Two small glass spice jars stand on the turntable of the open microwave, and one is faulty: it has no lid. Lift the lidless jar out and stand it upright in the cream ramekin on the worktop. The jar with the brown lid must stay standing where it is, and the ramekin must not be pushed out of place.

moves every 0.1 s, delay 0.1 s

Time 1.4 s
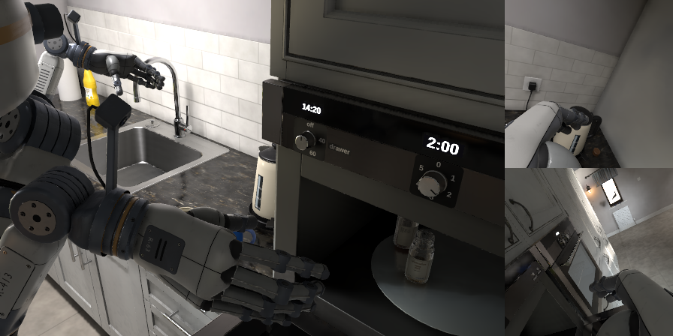C528 R505569340580539546552494415096t515488623i521606624m504606625r487607622l472604602e414608344 L432577514562553441429505430096t515512623i521394624m504394625r487393622l472396602e358609494

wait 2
Ri501500500r500489501l500498501
Ri502500500m501500500r500458494l502476507
Rm502500500r502437467l506446496
Rm502500500r503451448l507440468
Ri501500500l504464455
Rl501490466
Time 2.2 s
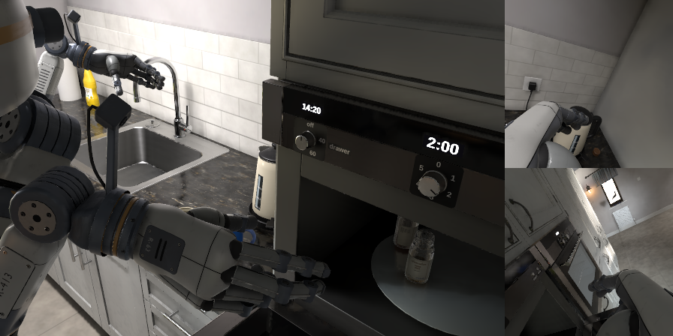C528 R505569340580539546552494415096t515488623i523606624m506606625r490540579l478540585e414608344 L432577514562553441429505430096t515512623i521394624m504394625r487393622l472396602e358609495

Rl500500487
Rr500501495l501500495
R502503501500499500500l501501497
R506508502501497500500t500501500i500499500m500499500
R512515505502494500500t500502501m500498500
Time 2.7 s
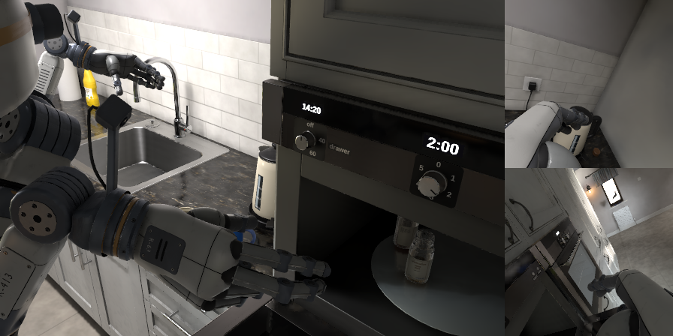C528 R505570341579539547553495415096t515488623i524605624m506606625r490540567l479539560e414608345 L432577514562553441429505430096t515512623i521394624m504394625r487393622l472396602e358609495

R517523508503490499500i500498501m500499500
R522530512505487499500t500503501i500498501m500497500
R527535516506486499500t500503501i500497501m500499500
R528536521505485498500t500505501i500495500m500495500
R527536525505485497500t500506501i500498500m500497500l500500499
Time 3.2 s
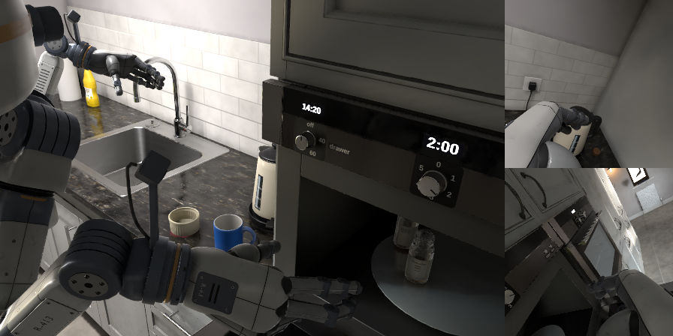C528 R517585348567533566570500429096t515492624i524601626m506603625r490540566l479539560e418614351 L432577514562553442429505430096t515512623i521394624m504394625r487393622l472396602e358609495

R524537528505487497500t500518503i500494502m500491501r500500498l500500498
R522538529505489498500t500503500i500495500m500495500r499500500l500501500
R522539529504490498500i500497500m500496500r500500501l500500501
R522538528503491498500i500501498m500497499r500500501l500500501
R524535528503493498500t500499499i500499499
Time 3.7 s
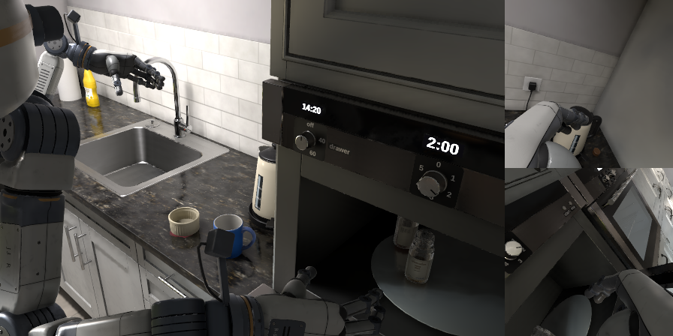C528 R529605364551523583585501447080t515500625i524595626m506595625r490540566l479539560e425619359 L432577514562553442429505430096t515512623i521394624m504394625r487393622l472396602e358609495

R527531530502494499500t500502499
R529527532502494499500t500510501i500495501m500494500r500500499l500500499
R531524533502495498500t499500500i500499500m500499500r500500499l501500500
R529520530501496499500t500498500m500501501r500501500
R525515526501497499500t500496499m500503500r500500501
